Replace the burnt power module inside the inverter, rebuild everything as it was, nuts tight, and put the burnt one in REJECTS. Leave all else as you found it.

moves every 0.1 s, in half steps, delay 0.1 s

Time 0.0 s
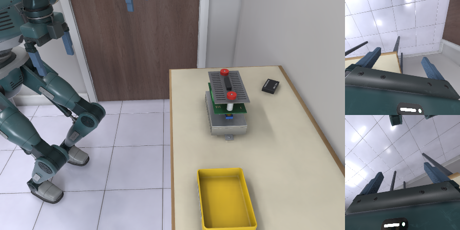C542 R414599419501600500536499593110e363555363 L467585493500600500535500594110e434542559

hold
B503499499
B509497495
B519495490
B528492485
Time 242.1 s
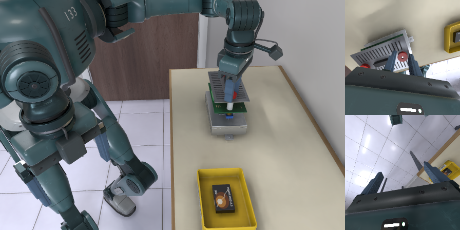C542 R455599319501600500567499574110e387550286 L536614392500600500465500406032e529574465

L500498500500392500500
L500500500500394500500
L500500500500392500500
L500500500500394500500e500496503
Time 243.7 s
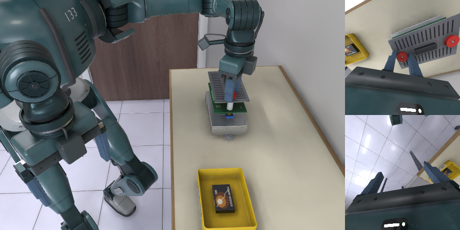C542 R455599319501600500567499574110e387550286 L536613392500600500535500594032e529574465

L500500500500394500500
L500500500500394500500
L500500500500394500500e500494503
L500500500500392500500
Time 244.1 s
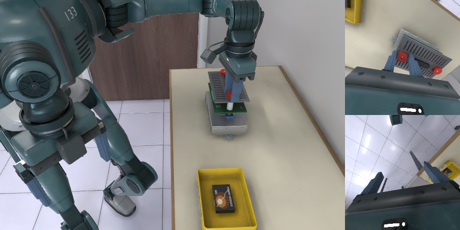C542 R455599319501600500567499574110e387551286 L536613392500600500459500591032e529574465

L500500500499392502500
L500500500499402502500
L500500500500436500500
L500500500500476500500
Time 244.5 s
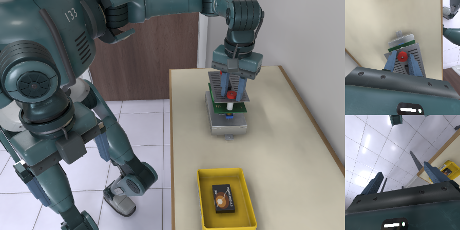C542 R455599319501600500567499574110e387551286 L536613392500600500408500540032e529574465

L500500500500496500500
L500500500
hold
L500500500500502500468
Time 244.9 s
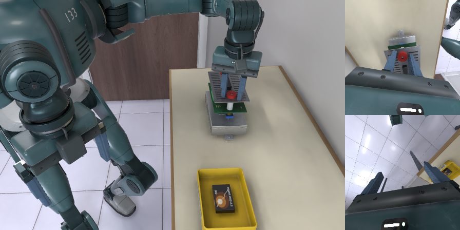C542 R455599319501600500567499574110e387551286 L536613392500600500407500536032e529574465

L500500500500510500500
L500500500500522500500
L500500500500558500500
L500500500500592500500
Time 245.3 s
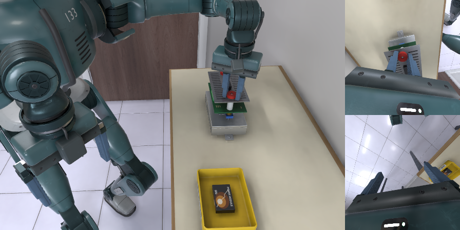C542 R455599319501600500567499574110e387551286 L536613392500600500416500554024e529574465

L500500500500610500500e500498500
L500500500500614500500
L500500500498614499500
L500500500498614499500
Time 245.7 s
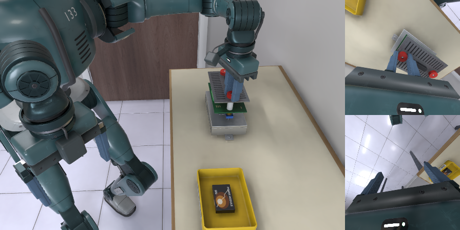C542 R455599319501600500567499574110e387550286 L536613392500600500482500598024e529574465

L500500500498614499500e500494500
L500500500498614499500
L499500502500614500500
L499500502500616500500
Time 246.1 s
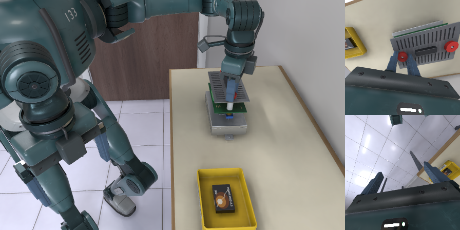C542 R455599319501600500567499574110e387551286 L536613392500600500561500579024e529574465

L499500502500614500500
L499500502500614500500
L500500500500614500500e500492503
L500500500498614499500
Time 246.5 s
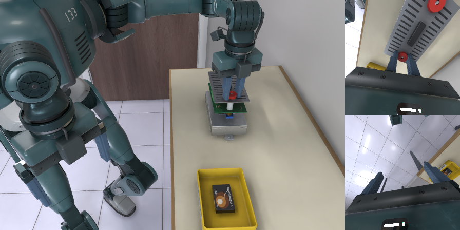C542 R455599319501600500567499574110e387551286 L536613392500600500600500508024e529574465

L499500502498616499500
L499500502498614499500
L499500502501614498500
L500500500500616497500
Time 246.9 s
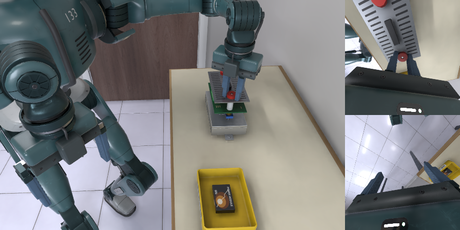C542 R455599319501600500567499574110e387551286 L536613392500600500573500431024e529574465

L500500500498614499500
L500500500498614499500e499496504
L500500500498614499500
L500500500498614499500
